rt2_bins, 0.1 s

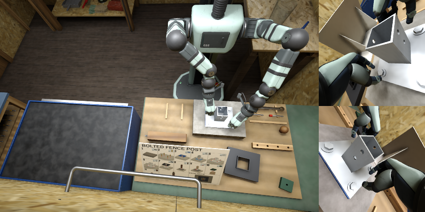R 489 1 121, 0 -1 -100, 98 22 -1, 15, tips 12 20 105, 13 59 105, 5 37 62, -8 34 55. L 553 128 113, 0 -1 -100, -75 66 0, 15, tips 12 -20 105, 13 -59 105, 5 -36 62, -8 -33 55. Base. Camera 889 -161 1136, -38 -12 -92, -10 99 -9

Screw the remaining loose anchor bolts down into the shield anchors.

0 133 129 128 129 127 141 208 128 128 128 128 128 128 128 128 128 128 128 128 124 128 129 128 128 141 207 128 128 128 128 128 128 128 128 128 128 128 128 128 128 128
